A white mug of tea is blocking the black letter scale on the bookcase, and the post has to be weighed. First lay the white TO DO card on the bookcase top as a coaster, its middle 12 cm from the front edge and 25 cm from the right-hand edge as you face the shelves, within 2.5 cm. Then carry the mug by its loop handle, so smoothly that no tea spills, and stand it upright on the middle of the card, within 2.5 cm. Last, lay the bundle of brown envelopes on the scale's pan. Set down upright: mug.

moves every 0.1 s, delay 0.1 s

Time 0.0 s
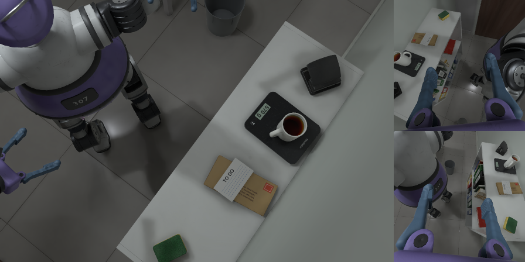C578 R401721284549562561573509432100e312737252 L481722378481565427402487514100e497758453

hold
L501502498500501499500
L503505495499502498494
L506510489499503495500
L510515482499505492492
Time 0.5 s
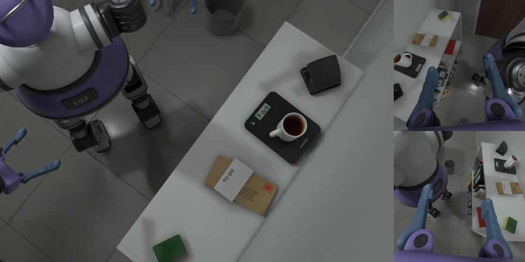C578 R401721284549562561573509432100e312737252 L482723376481565426402489516094e496759453

L514521475498507489500
L517526470497509487493
L518528468496509486500
L519529467496509485493
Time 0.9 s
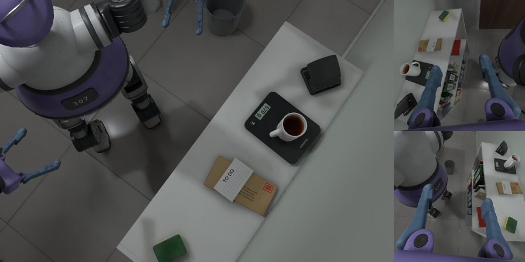C578 R401721284549562561573509432100e312737252 L489735363484565426405509529079e496762452

L519529467497510484500
L519529467497510485492e504502497
L519529467496509485500e505501495
L518529467496509484493e506498495
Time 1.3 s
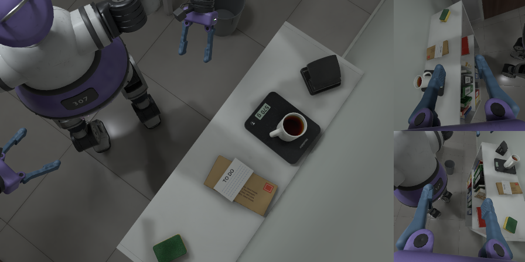C578 R401721284549562561573509432100e312737252 L496746350486565426413528541064e497763451

L518529467497510484500e509495494
L519529466497510485493
L520529466496509485500
L519529467496509485492
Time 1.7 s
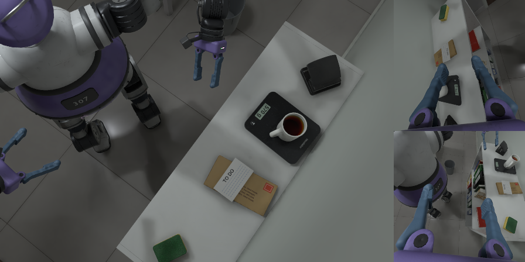C578 R401721284549562561573509432100e312737252 L504759335490564424429549551051e501761448

L519528467497509485500
L520528467497509485493
L520529466496510485500
L519529466496510485493
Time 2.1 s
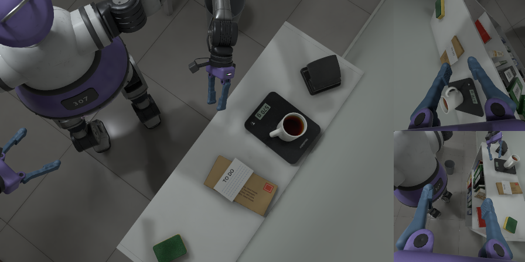C578 R401721284549562561573509432100e312737252 L513773318492562422454567558036e510754440

L519529467497509485500
L519529467497509485493
L519529466496510485500
L520529466496510485495
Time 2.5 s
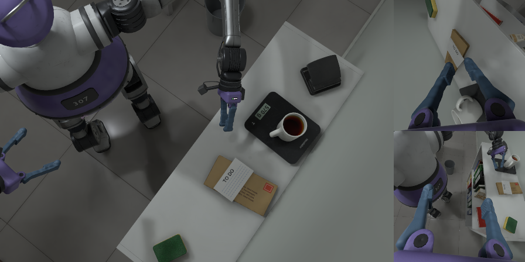C578 R401721284549562561573509432100e312737252 L520784306494560420475576560022e517750431

L518526470497508486500
L515522474498507488500
L512516481498505491500
L508511488498503494500
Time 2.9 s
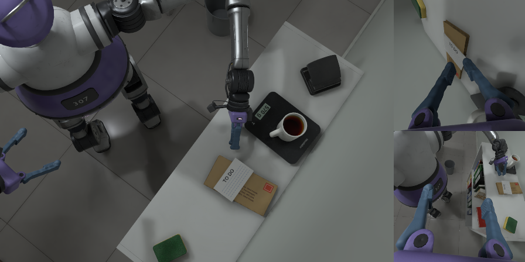C578 R401721284549562561573509432100e312737252 L527795293495558419498581558017e523747418

L504505494499501497500
L502502497500500499497
L501500499
L500500500500500500497
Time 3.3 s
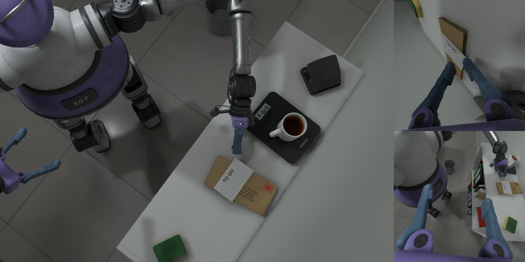C578 R401721284549562561573509432100e312737252 L529797291496557418503582557014e525747413

hold
hold
L500504498
L500510495e502497493
Re499499501 L499516492e504496486
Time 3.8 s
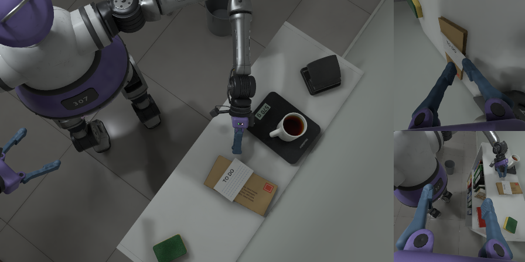C578 R401721284549562561573509432100e312737252 L529798290496557418503582557014e525747413

L499518489
L500514488
L499510489
L499505490
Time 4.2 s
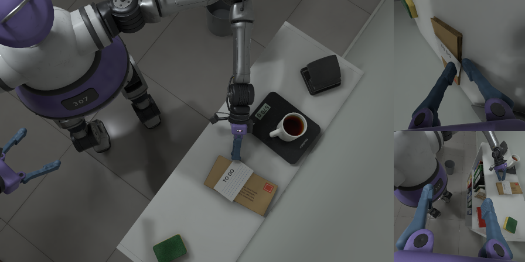C578 R401721284549562561573509432100e311737252 L529805285496557418503582557014e527745405

L499502490
hold
hold
hold
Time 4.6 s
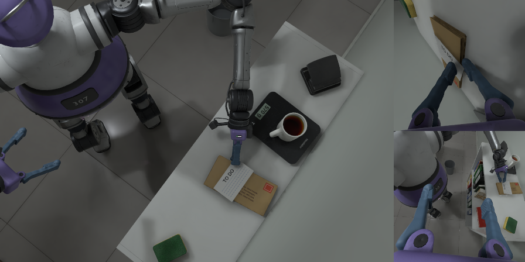C578 R401721284549562561573509432100e311737252 L528805282496557418503582557013e527745402

L500500500
L500497499
L500494500
L500492500
hold
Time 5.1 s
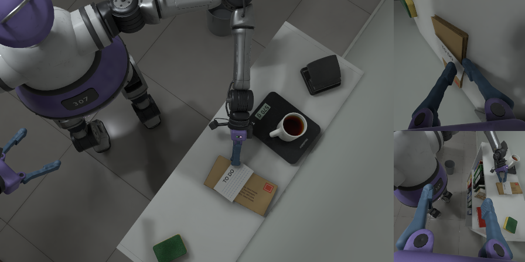C578 R401721284549562561573509432100e311737252 L528804282496558418503582557014e527745403

hold
L500500500
L500500500500500500486
hold
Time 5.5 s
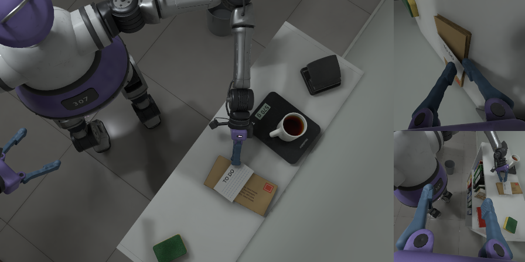C578 R401721284549562561573509432100e311737252 L528803282496557418503582557014e527745403

L500500500
hold
hold
hold
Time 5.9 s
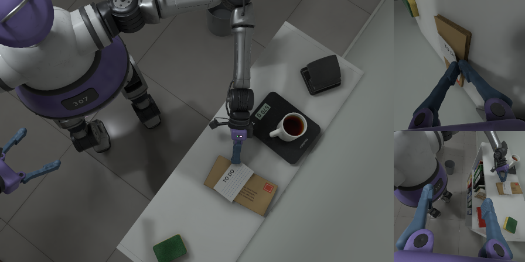C578 R401721284549562561573509432100e311737252 L528803282496557418503582557000e527745403

L500499500500500500500
L499495499499500500500
L497488498497500500500
L495480497495500500500
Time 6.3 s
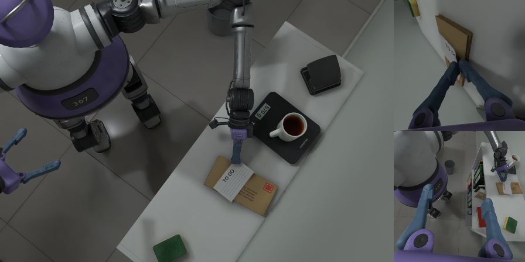C578 R401721284549562561573509432100e311737252 L528802282496557418503582557001e527745403

L494475496495500500500
L494473495494500501500
L494477496495500501500
L496485498496500500500
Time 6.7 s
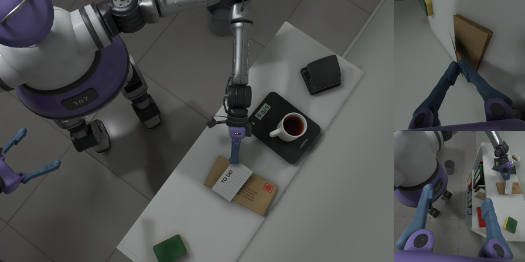C578 R401721284549562561573509432100e311737252 L526792280496550414502587550001e527744406

L498492499
L500497499
hold
L500500500
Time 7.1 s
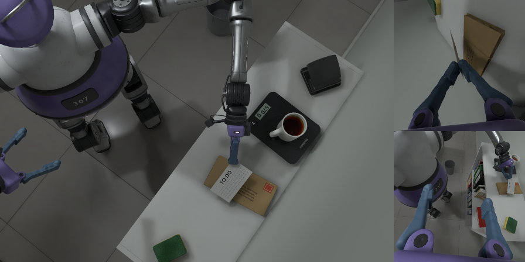C578 R401721284549562561573509432100e311737252 L525787280496547412502588547001e527744407

hold
L498500499
L494500496
L486501491
L477501486500501500500
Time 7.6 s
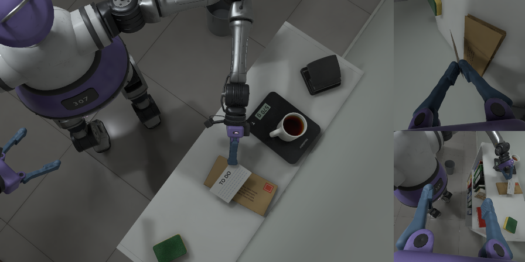C578 R401721284549562561573509432100e311737252 L524787279496547412502588547001e527744406

L469501482
L464501478
L462502476
L462501476e502505466
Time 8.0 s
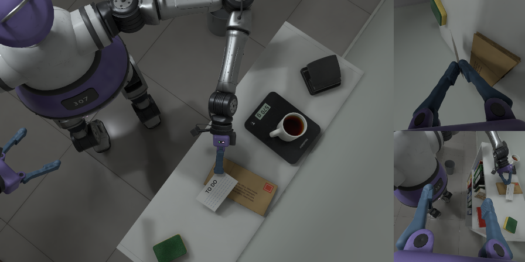C578 R401721284549562561573509432100e311737252 L511788271495547412503588547001e528745397

L464504478
L469510481
L478517487
L489520494
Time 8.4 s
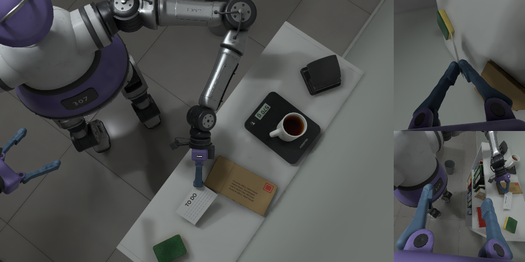C578 R401721284549562561573509432100e311737252 L495790261495547412503588547001e528748383

L497519498
L499515500
L499510500
hold
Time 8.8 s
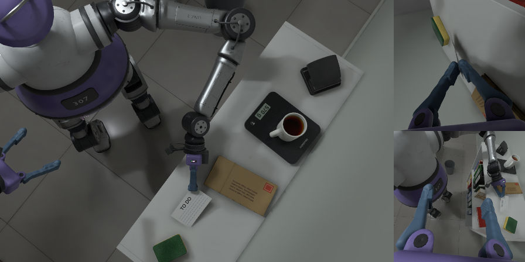C578 R401721284549562561573509432100e311737252 L492798260495547412503588547001e528754379

hold
hold
hold
L501500500500500500514
hold
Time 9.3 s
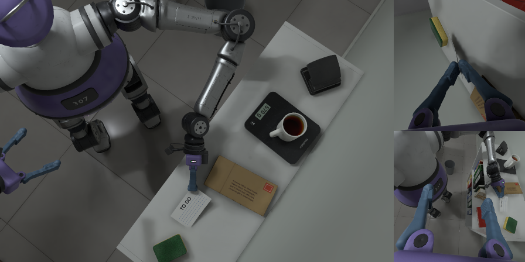C578 R401721284549562561573509432100e311737252 L492799260495547412503588547001e528755379

hold
hold
hold
hold
hold
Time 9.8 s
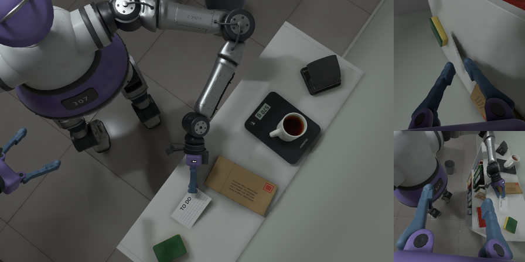C578 R401721284549562561573509432100e311737252 L493799260495547412503588547020e528754379

hold
L500501501502500499500
L500503501504498499500
L500505501506496498500
L500508503509494496500
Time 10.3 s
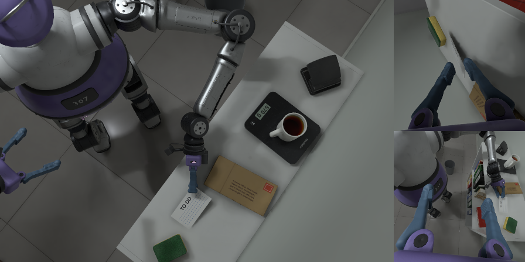C578 R401721284549562561573509432100e311737252 L493800260497550414503586550020e528754378

L500508505512492495500e498489483
L501506507515491495500
L501500511516491494500
L502494516515491494500
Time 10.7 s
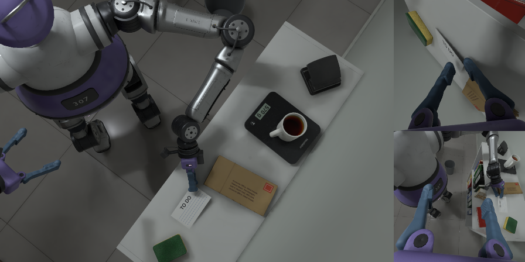C578 R401721284549562561573509432100e311737252 L493803262511566425502575566020e527750372

L505486521515490494500
L509480525516490494504
L521480525516490494500
L534483524515490494508
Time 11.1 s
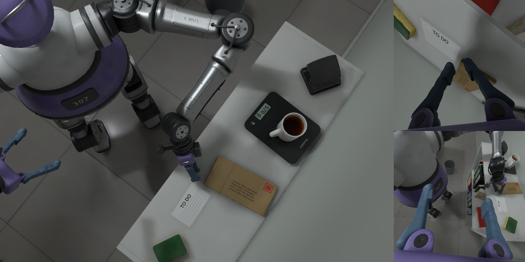C578 R401721284549562561573509432100e311737252 L498795274529580448496555583024e526740369

L543486523515490495500
L546487522515491495505e500488507
L546487522515491494500e500486507
L546486523515490494504
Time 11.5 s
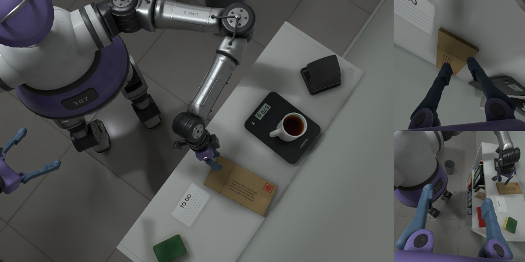C578 R401721284549562561573509432100e311737252 L515790282540586469489539592033e526736372

L546486523516490494500
L546486522516490493504
L545486522515490493500
L544486521514491494503
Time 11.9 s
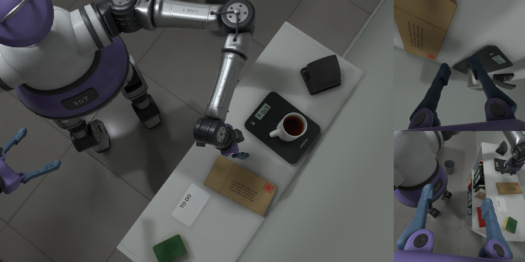C578 R401721284549562561573509432100e311737252 L537783294551586499476516596041e526732373

L540487519513492495500
L533490516511493495500
L523493511508495496500
L513495507505497497500
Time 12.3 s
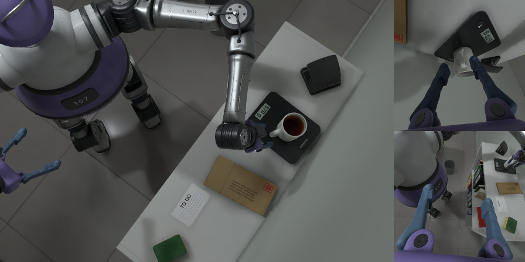C578 R401721284549562561573509432100e311737252 L552779301555581518466501594044e525730371

L506497503
hold
hold
hold
L503505501
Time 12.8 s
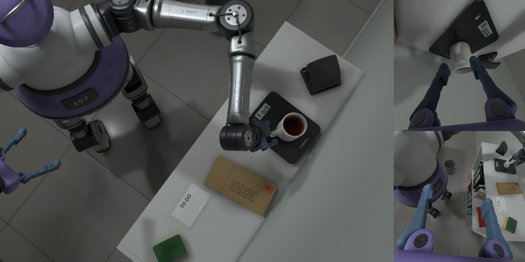C578 R401721284549562561573509432100e311737252 L553778302556580521465500594044e525730370

L506509503500500500494
L511515505500501500500
L515520505500501500492
L514520505500501500500
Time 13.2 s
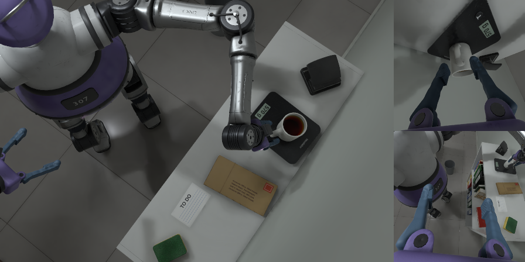C578 R401721284549562561573509432100e311737252 L556781303557580520466500594044e525732372

L512516504
L509512503
L506508502
L503504501e500499501
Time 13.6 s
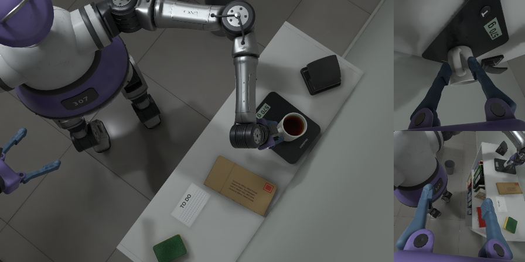C578 R401721284549562561573509432100e311737252 L561789305557580520467500594036e526735373

Le500498500
hold
hold
L500500500500500500464
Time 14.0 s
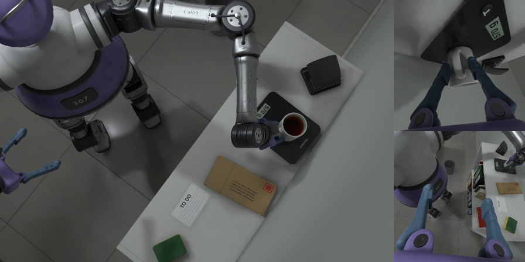C578 R401721284549562561573509432100e311737252 L562790305557580520467500594036e526734373

hold
hold
hold
hold
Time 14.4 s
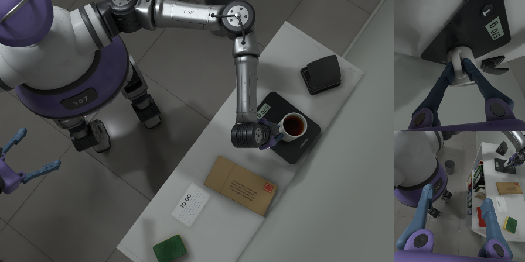C578 R401721284549562561573509432100e311737252 L562790305557580520467500594005e526735373

hold
hold
L500496500
L499492500
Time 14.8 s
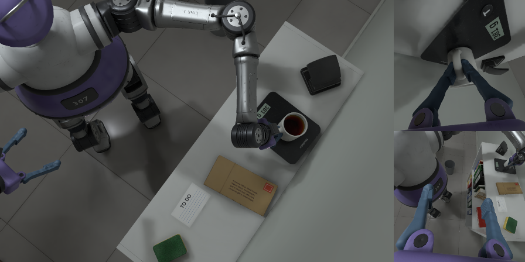C578 R401721284549562561573509432100e311737252 L562790305557580520467500594005e526735373

L500486500
L499481500
L499482500
L499487500
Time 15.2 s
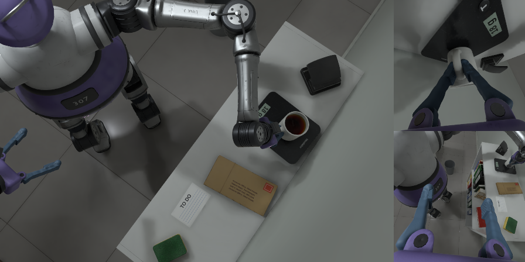C578 R401721284549562561573509432100e311737252 L562785305556581520467500594005e526733374

hold
hold
L499498500501500498500
hold
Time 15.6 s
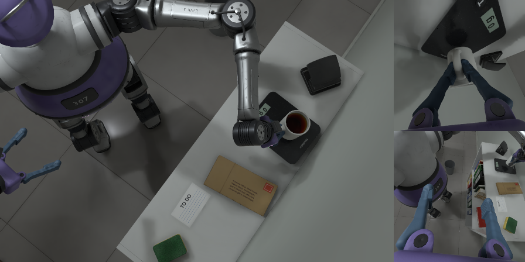C578 R401721284549562561573509432100e311737252 L562783305556580520467500594005e526732374

hold
L500498500
hold
hold
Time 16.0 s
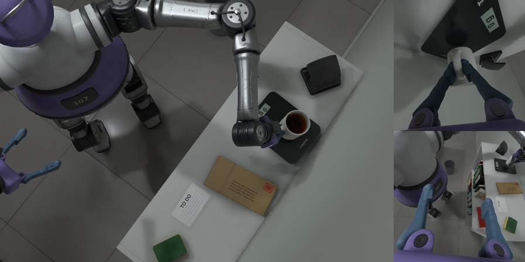C578 R401721284549562561573509432100e311737252 L562783305557580520467500594005e526732374

L496498498500501499500
L492498496500502499500
L487498492500504499500
L481498488501505499500
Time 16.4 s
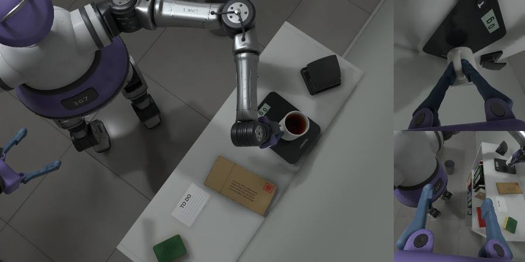C578 R401721284549562561573509432100e311737252 L561783304557580519468500595005e526732374

L474498484501507499500
L468498481500509499500
L462498477500511499500e495494486
L457498474500512499500e493492481
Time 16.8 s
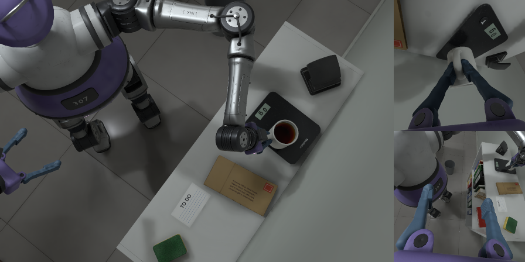C578 R401721284549562561573510432100e311737252 L548783296559580512480500598005e524731368

L453498472500512499500e491493476
L453498471500513499500e490494475
L453499471500513499500
L453499472500513499500
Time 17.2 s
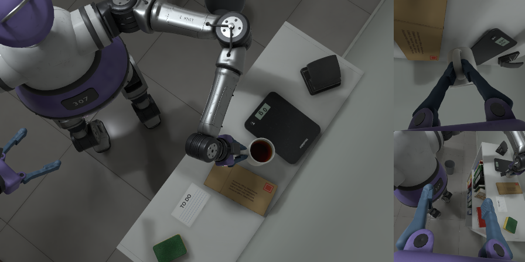C578 R401721284549562561573509432100e311737252 L528783284560580500500500600005e520728357

L452499472500513499500
L453498472500513499500
L453498472500513499500
L453498471500513500500
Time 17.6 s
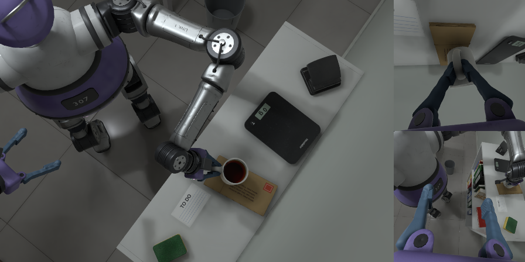C578 R401721284549562561573509432100e311737252 L510783273560580490517499599005e515728348

L453498471500513500500
L455499473499513499500
L459500476499511499500
L466503480499509499500
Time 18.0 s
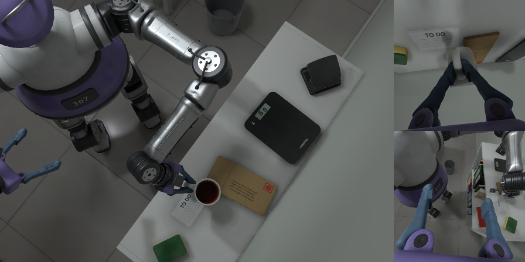C578 R401721284549562561573509432100e311737252 L489783260556580479536499593005e506727335

L478511488500506499500
L490518494500503499500
L497519498
L500516500
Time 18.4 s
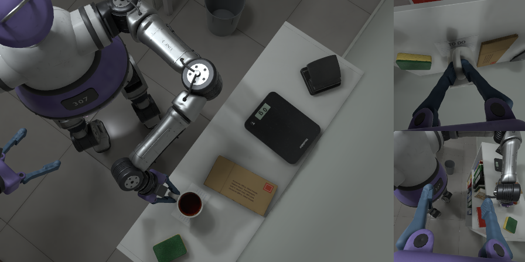C578 R401721284549562561573509432100e311737252 L479788254554580474545499589005e500730329

L500510501
L500505501499500499500
L500502501
hold
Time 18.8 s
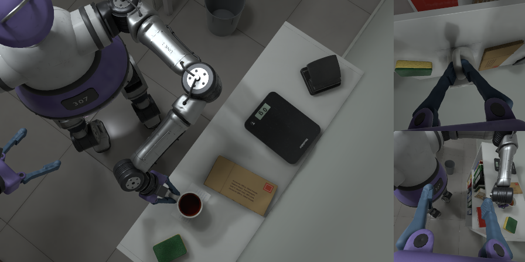C578 R401721284549562561573509432100e311737252 L479794254554580473545499589005e500733328

hold
hold
L500501500500500502536
hold
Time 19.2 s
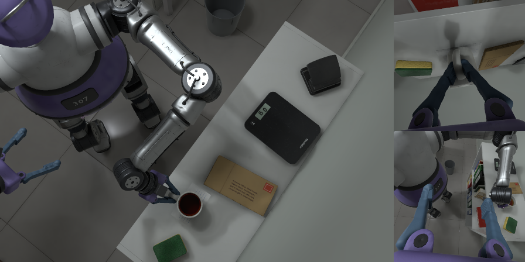C578 R401721284549562561573509432100e311737252 L479794254554579473545500589005e501733328

hold
L500500500
hold
hold
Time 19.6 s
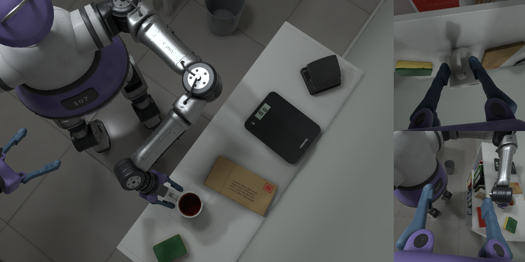C578 R401721284549562561573509432100e311737252 L479794254553580472545500589042e501733328

hold
hold
hold
L497496502
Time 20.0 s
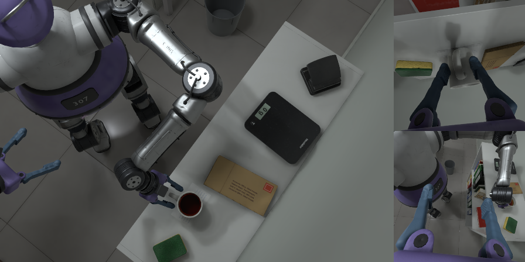C578 R401721284549562561573509432100e311737252 L479794254553580473545500589042e501733328

L494491503
L488482506
L485475510
L494472518498500504500
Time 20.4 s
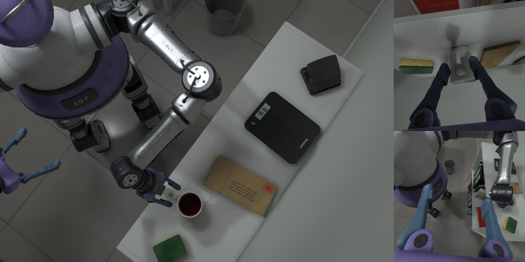C578 R401721284549562561573509432100e311737252 L476790255553580472545500589042e500731328

L508474526496500510500e528486533
L523481530494500514500
L533489529492500516500
L537497522492499516500
